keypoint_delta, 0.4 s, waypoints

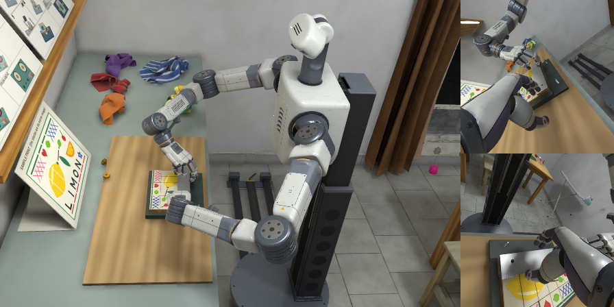R -88 1142 1353, 9 99 -5, 84 -10 -53, 58, tips 15 10 125, 24 83 125, 6 83 126, -10 41 65, -21 39 59. L -72 1133 1139, -2 96 26, 8 26 -96, 58, tips 15 -10 124, 24 -83 126, 6 -84 126, -10 -40 66, -21 -39 59. Base. Camera 2029, 4 61 79, 100 -7 0

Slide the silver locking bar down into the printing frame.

R499502552530505499461487433t500500500i500500500m500500500r500500500l500500500 L501502511498501493497500502t500500500i500500500m500500500r500499500l500500499 B500501500
